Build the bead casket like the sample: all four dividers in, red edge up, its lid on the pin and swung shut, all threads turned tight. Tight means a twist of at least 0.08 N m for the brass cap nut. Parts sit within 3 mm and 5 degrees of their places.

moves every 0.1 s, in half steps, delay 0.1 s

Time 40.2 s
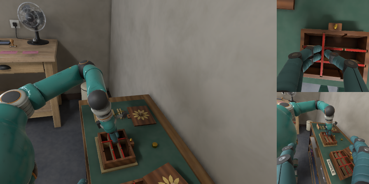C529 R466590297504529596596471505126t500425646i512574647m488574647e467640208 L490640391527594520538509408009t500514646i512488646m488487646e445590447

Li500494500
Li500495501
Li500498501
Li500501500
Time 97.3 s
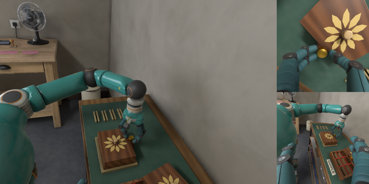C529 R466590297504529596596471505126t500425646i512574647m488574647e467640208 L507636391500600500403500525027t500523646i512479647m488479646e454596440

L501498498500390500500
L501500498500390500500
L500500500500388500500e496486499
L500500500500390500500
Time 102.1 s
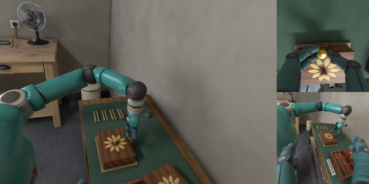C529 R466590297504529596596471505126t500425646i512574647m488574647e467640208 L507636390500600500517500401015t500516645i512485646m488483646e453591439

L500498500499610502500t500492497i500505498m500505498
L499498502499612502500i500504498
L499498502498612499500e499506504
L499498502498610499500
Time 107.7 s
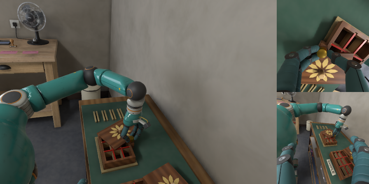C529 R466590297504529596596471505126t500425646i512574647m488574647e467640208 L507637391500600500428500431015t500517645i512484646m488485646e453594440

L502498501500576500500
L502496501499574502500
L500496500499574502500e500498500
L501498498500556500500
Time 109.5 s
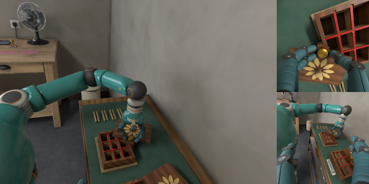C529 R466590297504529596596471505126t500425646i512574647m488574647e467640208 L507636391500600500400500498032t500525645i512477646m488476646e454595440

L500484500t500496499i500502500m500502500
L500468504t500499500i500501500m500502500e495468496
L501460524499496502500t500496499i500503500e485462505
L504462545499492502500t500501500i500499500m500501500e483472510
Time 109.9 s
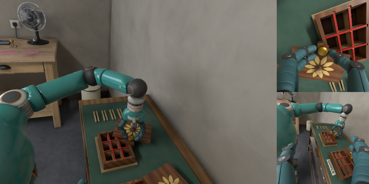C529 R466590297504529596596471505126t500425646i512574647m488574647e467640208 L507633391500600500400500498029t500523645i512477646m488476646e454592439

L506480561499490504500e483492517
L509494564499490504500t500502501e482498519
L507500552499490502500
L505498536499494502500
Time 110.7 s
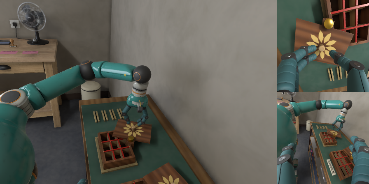C529 R466590297504529596596471505126t500425646i512574647m488574647e467640208 L508628408497600498401497489030t500524646i512477646m488477646e448589444

hold
L500502500
L500510500501498498500
L500520500
L500528500498500499500
L500530500
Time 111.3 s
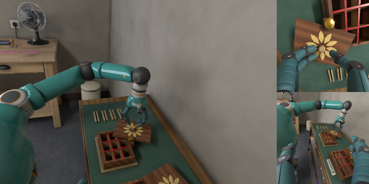C529 R466590297504529596596471505126t500425646i512574647m488574647e467640208 L509630408498600499401497488030t500524646i512477646m488477646e448590445

L498524499
L498518499
L500510500
hold
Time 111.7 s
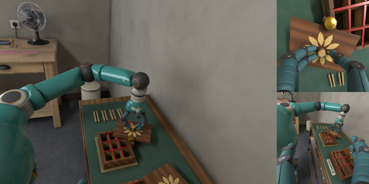C529 R466590297504529596596471505126t500425646i512574647m488574647e467640208 L508635408498600498401497488030t500524646i512477646m488477646e447593446

hold
Lt500494500i500508501m500507501
Li500510501m500510501
Lt500494500i500506500m500505500
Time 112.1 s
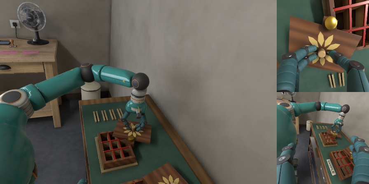C529 R466590297504529596596471505126t500425646i512574647m488574647e467640208 L508636408498600498401497488025t500522646i512479647m488480647e447593446

Lt500494500i500506500m500506500
Lt500496499i500503499m500503499
Lt500494498i500506498m500506498
Lt500493496i500506497m500507497
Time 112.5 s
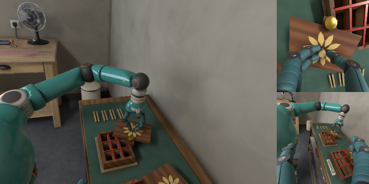C529 R466590297504529596596471505126t500425646i512574647m488574647e467640208 L508636408498600498401497488012t500515645i512486647m488485647e447593446

Lt500499500i500501500m500501500
Lt500497499i500501500m500503499
Lt500494498i500503499m500505498
Lt500492497i500505499m500507498
hold
Li500504499
hold
Lt500494498i500503499m500505498
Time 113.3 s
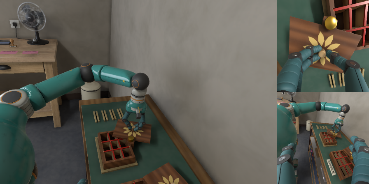C529 R466590297504529596596471505126t500425646i512574647m488574647e467640208 L508636408498600498401498488009t500514645i512489646m488487647e447593446

Lt500495498i500502499
Lm500504498
L497500501500496500500t500496499i500501500m500504499
L494500500500490500500
L489500500501482498500m500504499
L483500500501474498500t500498499i500501499m500503499
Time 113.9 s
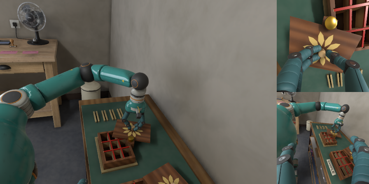C529 R466590297504529596596471505126t500425646i512574647m488574647e467640208 L507636408499600498402498481010t500514645i512488647m488486647e446593447

L479500498502468501500
L478500496502464501500
L479500494500464500500
L479500494500464500500i500501500
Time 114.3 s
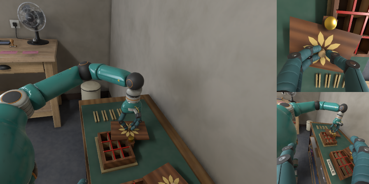C529 R466590297504529596596471505126t500425646i512574647m488574647e467640208 L503636407499600498409499459010t500514645i512488646m488486647e444592449

L479500494503464499500t500497499m500504499
L480500492503464499500i500502500
L480500490500462500500
L481500488500462500500e490488504
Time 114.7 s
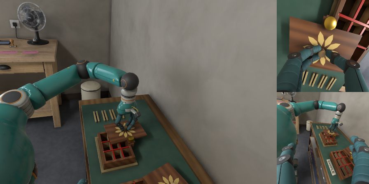C529 R466590297504529596596471505126t500425646i512574647m488574647e467640208 L498636405500600499426499433010t500514645i512488646m488486647e441591451

L482500486502464501500i500501499
L483500484502464501500
L484500485500464500500m500503499
L485500483500464500500
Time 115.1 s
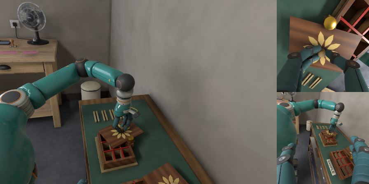C529 R466590297504529596596471505126t500425646i512574647m488574647e467640208 L495636402500600500444500417010t500514645i512488646m488486647e440589451

L485500483500462500500i500501500m500504498
L488500482500462500500
L490500483500464500500
L490500481500464500500i500502500
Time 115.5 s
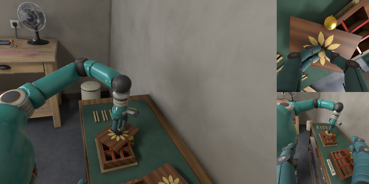C529 R466590297504529596596471505126t500425646i512574647m488574647e467640208 L492636399500600500469500405010t500514645i512488646m488486647e440588451

L491500479500464500500
L494500478500464500500e506488491
L496500479500464500500i500502499
L496500479500464500500
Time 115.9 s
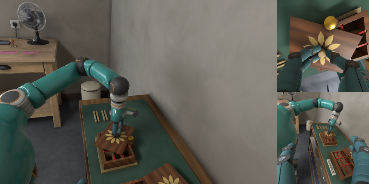C529 R466590297504529596596471505126t500425646i512574647m488574647e467640208 L491636394500600500496500400010t500514645i512488646m488486646e441587449

L498500478500464500500
L500500478500462500500
L500500478500462500500
L502500479500464500500
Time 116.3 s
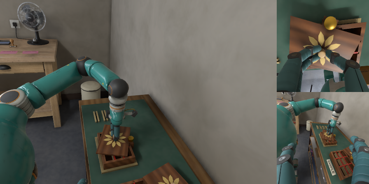C529 R466590297504529596596471505126t500425646i512574647m488574647e467640208 L490636389500600500528500404010t500514645i512488646m488486646e444585446

L504500480500466500500
L504500480500466500500
L505500483500472500500
L504500489500480500500e506490490
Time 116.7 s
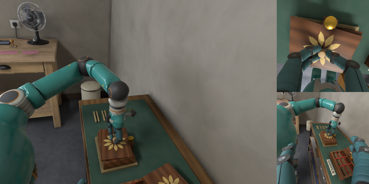C529 R466590297504529596596471505126t500425646i512574647m488574647e467640208 L491636385500600500548500413010t500514645i512488646m488486646e446584444

L502500494500488500500t500498500i500501500m500502500
Lt500501500i500501500m500500501
Lt500502500i500498500m500498500
L500500500t500503500i500497500m500497500
Lt500504500i500495500m500496499
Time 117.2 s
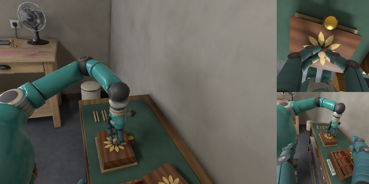C529 R466590297504529596596471505126t500425646i512574647m488574647e467640208 L491636384500600500555500416012t500515645i512488646m488485647e447583443

Lt500508500i500490500m500492500
Lt500508500i500490500m500492500
Lt500507500
hold
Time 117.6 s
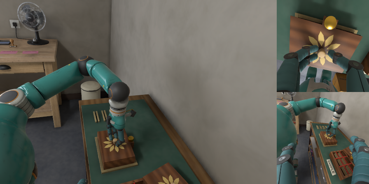C529 R466590297504529596596471505126t500425646i512574647m488574647e467640208 L491636384500600500555500416028t500523645i512478646m488477647e447583443

Li500498500
Lm500499500
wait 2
L500482500500498500500t500501500i500499500m500499500
L502466501500494500500
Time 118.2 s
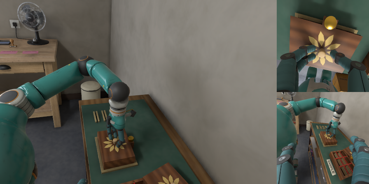C529 R466590297504529596596471505126t500425646i512574647m488574647e467640208 L491636384500600500555500416034t500526645i512475646m488475647e447583443

L507468503500478500500
L515478506500458500500
L519490507500448500500
L520498508500442500500
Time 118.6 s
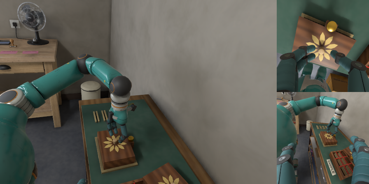C529 R466590297504529596596471505126t500425646i512574647m488574647e467640208 L493630385500600500568500427035t500527645i512474646m488474647e447580442

L520500508500440500500
L520500508501442498500e501488492
L520500508501442498500e501486492
L520500508502440501500
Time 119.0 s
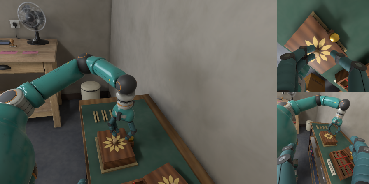C529 R466590297504529596596471505126t500425646i512574647m488574647e467640208 L498629386500600500593500463035t500527645i512474646m488474647e447579440

L522500509500440500500
L520502508500440500500
L520500510501440498500
L520500508501442498500
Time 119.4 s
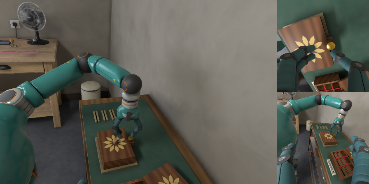C529 R466590297504529596596471505126t500425646i512574647m488574647e467640208 L502629388500600500600500508035t500527645i512474646m488474647e448577439

L520500508500442500500
L519506507502446501500
L513518505502460501500e502498494
L509528504500474500500
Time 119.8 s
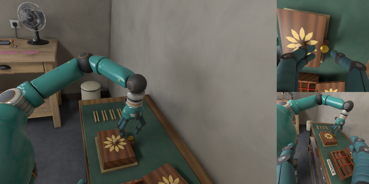C529 R466590297504529596596471505126t500425646i512574647m488574647e467640208 L506630390500600500587500549035t500527645i512474646m488474647e449577437

L505528504
L501524503501496498500
L498514499
L498504499
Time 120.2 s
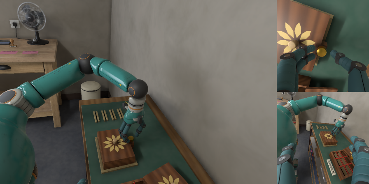C529 R466590297504529596596471505126t500425646i512574647m488574647e467640208 L508635391500600500580500559035t500527645i512474646m488474647e450578437

L500500500
hold
hold
Lt500496500i500504500m500505500
Lt500488500i500512500m500512500
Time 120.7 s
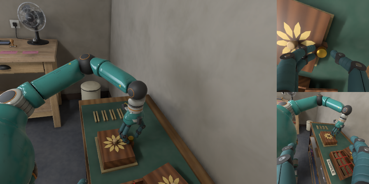C529 R466590297504529596596471505126t500425646i512574647m488574647e467640208 L508636391500600500580500559035t500527645i512474646m488474647e450578437

Lt500496499i500503499m500504499
Lt500498500i500502500m500503500
Lt500498500i500501500m500501500
Lt500492498i500506499m500507498
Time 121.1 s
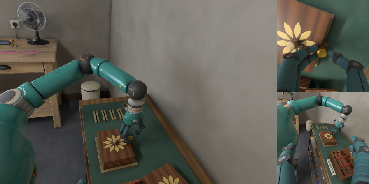C529 R466590297504529596596471505126t500425646i512574647m488574647e467640208 L508636391500600500581500559023t500521645i512480646m488481647e450578437

Lt500486495i500511497m500512496
Lt500486495i500511497m500512496
L500500500499504502500i500511496
L500500500499524502500t500487495m500512496
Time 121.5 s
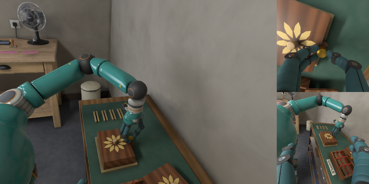C529 R466590297504529596596471505126t500425646i512574647m488574647e467640208 L508636391500600500581500558016t500516644i512483646m488483646e450578437

L500500500500544500500i500511496
L500500500498554499500t500486494m500513495
L500502500500556500500
L499504502500556500500t500486494i500511496m500511496
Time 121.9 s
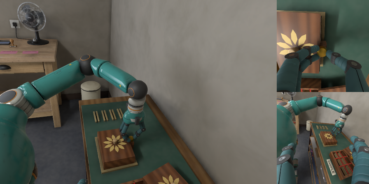C529 R466590297504529596596471505126t500425646i512574647m488574647e467640208 L508635390500600499595500530014t500515644i512484646m488486646e450580438

L499504502499552502500i500512496m500509497
L499504504499532502500
L500506504502512501500
hold
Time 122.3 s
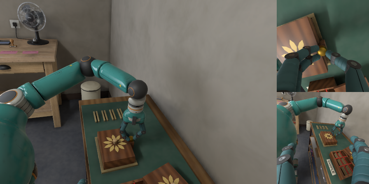C529 R466590297504529596596471505126t500425646i512574647m488574647e467640208 L508635390500600499600500501012t500515644i512484646m488487645e451581438

hold
Lt500494498i500506498m500504499
Lt500501500i500501500m500501500
Lt500502500i500499500m500499500
Lt500503500i500497500m500497500
Lt500504500i500496500m500496500
hold
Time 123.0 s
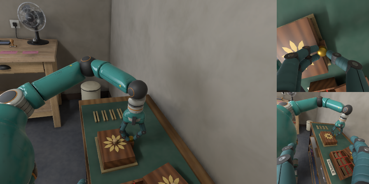C529 R466590297504529596596471505126t500425646i512574647m488574647e467640208 L508635390500600500600500500018t500518644i512481646m488484646e451581438

Lt500502500m500498500
Lm500499500
L500492500t500508501i500492500m500489500
L500474500t500515501i500486500m500480500
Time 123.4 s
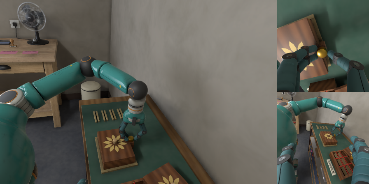C529 R466590297504529596596471505126t500425646i512574647m488574647e467640208 L508636391500600500600500500023t500520644i512479646m488481646e451581438

L498448499499500497500t500515501m500482500e491472494
L494424500500500496500t500510501m500491500e485460494
L483412500501500487500e470456505
L466414499501500477500
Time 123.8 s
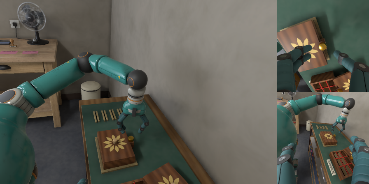C529 R466590297504529596596471505126t500425646i512574647m488574647e467640208 L506620391505600500600495500054t500536645i512465646m488464646e447574438

L455426499499500470500t500501500
L452440500500500468500m500500501
L461458500500500472500
L472472500499500480500
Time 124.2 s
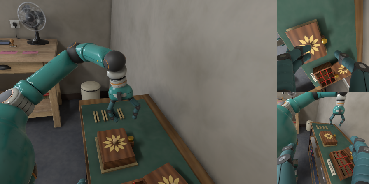C529 R466590297504529596596471505126t500425646i512574647m488574647e467640208 L498608391525597501597475500055t500536645i512465646m488464646e437569443

L483484500500500489500
hold
hold
L502500501500500500500
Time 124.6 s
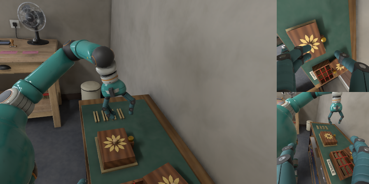C529 R466590297504529596596471505126t500425646i512574647m488574647e467640208 L495605390532595501595468500055t500536645i512465646m488464647e431567446

hold
L500500500
hold
hold
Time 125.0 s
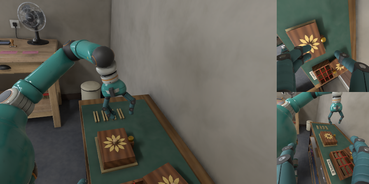C529 R466590297504529596596471505126t500425646i512574647m488574647e467640208 L495605390533595501595467500055t500536645i512465646m488464647e431567446

hold
hold
hold
hold
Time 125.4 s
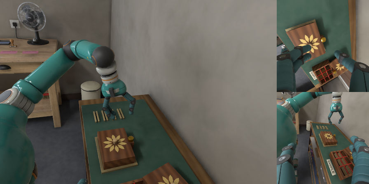C529 R466590297504529596596471505126t500425646i512574647m488574647e467640208 L495605390533595501595467500055t500536645i512465646m488464647e431567446

done
